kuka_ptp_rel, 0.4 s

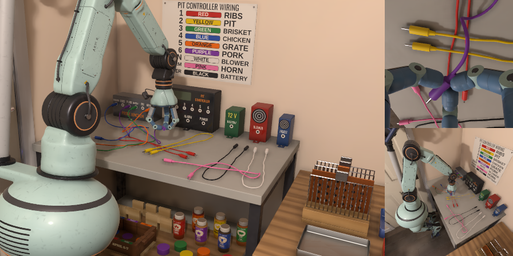R joints 11 7 123 -3 43 33, 345 -83 80, -4 -5 -100, 74 -67 0, 7, tips 0 -15 132, 8 6 130, -7 6 130. Torso joints 237. Base. Camera -882 -749 529, 87 39 -30, 42 -91 4

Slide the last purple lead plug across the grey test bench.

PTP_REL {A1 -3.87, A2 -3.52, A3 8.17, A4 0.74, A5 -1.72, A6 29.93}
GRIP(0.0)
SET_index({index_x 0.7, index_y -1.4, index_z 0.4})
